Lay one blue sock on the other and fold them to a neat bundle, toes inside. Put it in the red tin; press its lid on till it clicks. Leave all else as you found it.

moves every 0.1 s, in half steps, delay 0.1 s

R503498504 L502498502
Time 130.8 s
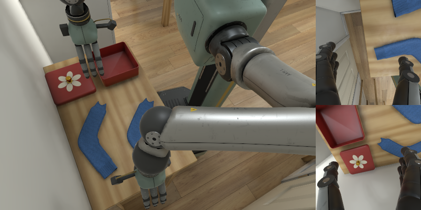C561 R454642374500600500529500404126t500425645i523574647m500574647r477574647e473558447 L504667282500600501471499596126t500576645i523426647m500426647r477426647e576572283

B499500504
B496499516
R502498502 B492497531
B489495545
B486494556
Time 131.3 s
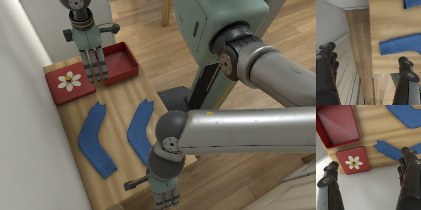C561 R459642368501600501535500406126t500425645i523574647m500574647r477574647e474558444 L515667280500600501465499594126t500576645i523426647m500426647r477426647e584572285

B484493565
B483493569
B483493571
B484493567
B485493562
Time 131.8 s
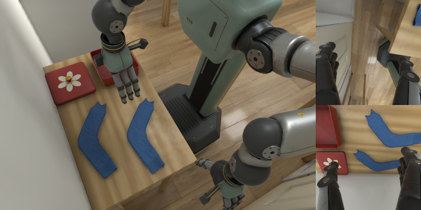C561 R482642350500600501557501418126t500425645i523574647m500574647r477574647e477558427 L558667278499600501443499582126t500576645i523426647m500426647r477426647e622572299

B488495551
B491496539
B494498524
hold
L498498502
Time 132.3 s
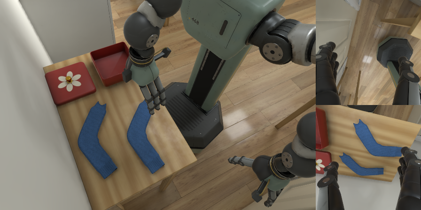C561 R497642342500600501569501428126t500425645i523574647m500574647r477574647e482558415 L584667282499600501431499573126t500576645i523426647m500426647r477426647e647572314

hold
hold
hold
hold
hold
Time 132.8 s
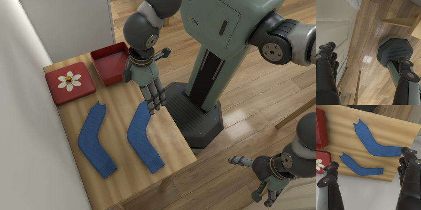C561 R497642342500600501569501427126t500425645i523574647m500574647r477574647e482558415 L583667282499600501431499573126t500576645i523426647m500426647r477426647e647572315

hold
L500482502e491480511
L501462504e487460524
L501444504e489458526
L501438504
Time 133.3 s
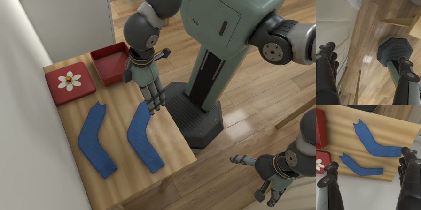C561 R497642341500600501569501427126t500425645i523574647m500574647r477574647e482558415 L583662282499600501431499573126t500576645i523426647m500426647r477426647e646568317

L500448502
L500462502
L500478502
hold
hold
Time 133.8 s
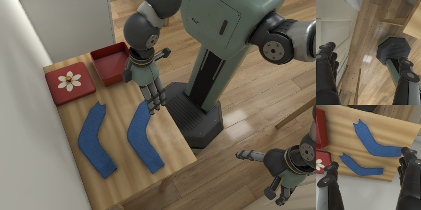C561 R497642341500600501569501427126t500425645i523574647m500574647r477574647e482558415 L583651282499600501431499573126t500576645i523426647m500426647r477426647e645562322

hold
hold
hold
L501498506
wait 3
L501480504
L501462504
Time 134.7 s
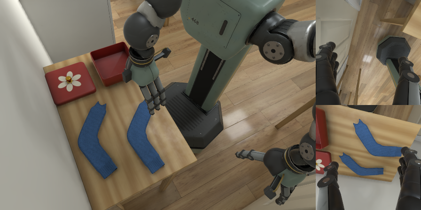C561 R497642342500600501569500427126t500425645i523574647m500574647r477574647e482558415 L583651282499600501431499573126t500576645i523426647m500426647r477426647e645562322

L499446504
L499440504
L499446504
L501462504
L500480502
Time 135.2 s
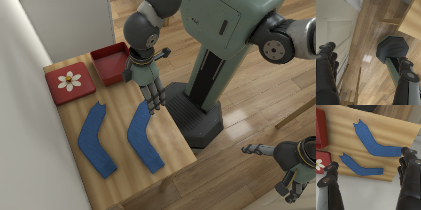C561 R497642342500600501569500427126t500425645i523574647m500574647r477574647e482558415 L583639283499600501431499573126t500576645i523426647m500426647r477426647e644556328

L500492502
hold
hold
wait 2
L504498501500498502500
L506498499501496504500
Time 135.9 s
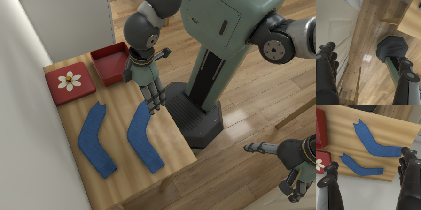C561 R497642342500600501569500427126t500425645i523574647m500574647r477574647e482558415 L583636282499600501431499573126t500576645i523426647m500426647r477426647e643555329

L508500499499492504500
L510500499499490506500
L512498496501490508500
L516500496501488510500
L516502496502486512500
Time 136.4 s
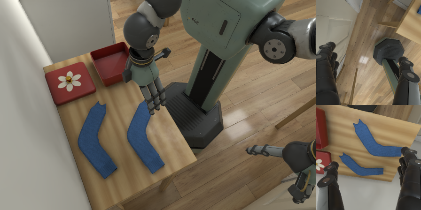C561 R497642342500600501569500427126t500425645i523574647m500574647r477574647e482558415 L585637281494600501427495568126t500576645i523426647m500426647r477426647e648558329

L516504496502484512500
L515506494502482514500e533528504
L511508494502482516500
L510510497504480516500
L507514495506480517500
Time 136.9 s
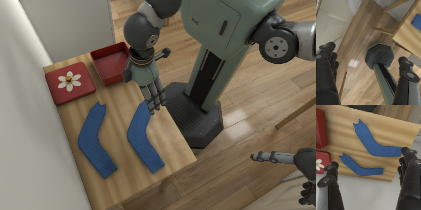C561 R497642342500600501569500427126t500425645i523574647m500574647r477574647e482558415 L589638279481598501418484556126t500576645i523426647m500426647r477426647e658566330

L501516496506482517500
L496518497507482519500
L490520499509482519500
L482522502511482521500e526568482
L474522501511484521500e521572479
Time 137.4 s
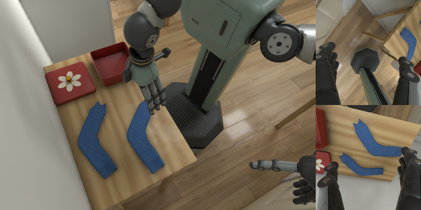C561 R497642341500600501569500427126t500425645i523574647m500574647r477574647e482558415 L588643277464593503414465538126t500576645i523426647m500426647r477426647e668580328

L464522503513486520500e513572474
L457520508515486518500e502568471
L449520511516488516500e496566468
L444522516518490516500e487566465
L440522520522490513500e481564462
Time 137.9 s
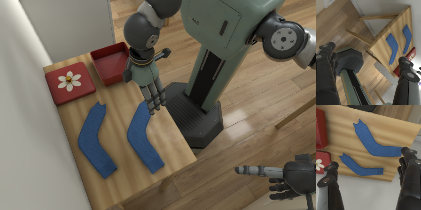C561 R497642341500600501569500427126t500425645i523574647m500574647r477574647e482558415 L577649278447584509418446521126t500576645i523426647m500426647r477426647e671599321

L437522525523490509500e470558460
L433522529525492505500e464550456
L432522535528494500500
L433522541528494496500
L435520543525494493500e450526460
